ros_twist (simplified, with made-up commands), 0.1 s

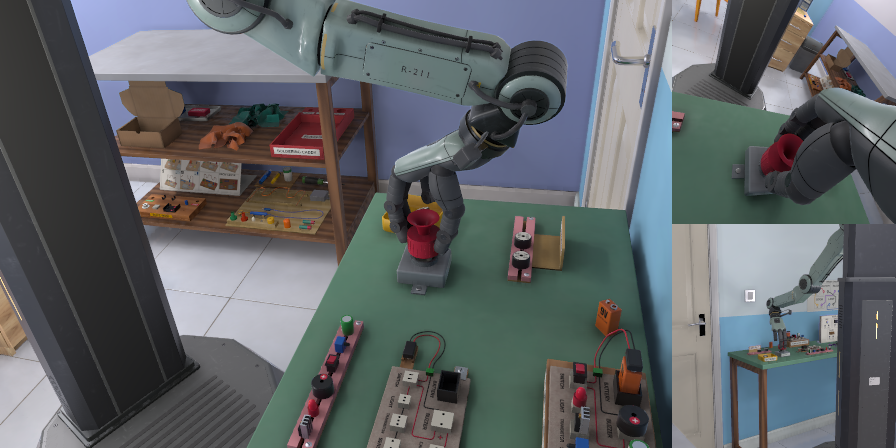R 489 261 65, 0 -8 -100, -100 5 0, 36, tips 20 27 148, 30 83 150, 7 83 149, -14 52 67. Base. Camera 897 -296 529, -61 58 -53, 73 67 -10

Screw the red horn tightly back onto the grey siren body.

twist: {linear: {x: 0.001, y: 0.001, z: -0.024}, angular: {x: 0.00, y: 0.00, z: 0.27}}
gripper: {position: 0.022}
thumb: {thumb_x: 0.000, thumb_y: 0.000, thumb_z: 0.000}
index: {index_x: 0.000, index_y: 0.000, index_z: 0.000}
middle: {middle_x: 0.000, middle_y: 0.000, middle_z: 0.000}
ring: {ring_x: 0.000, ring_y: 0.000, ring_z: 0.000}
cmd_vel: {linear: {x: 0.000, y: 0.000}, angular: {z: 0.00}}
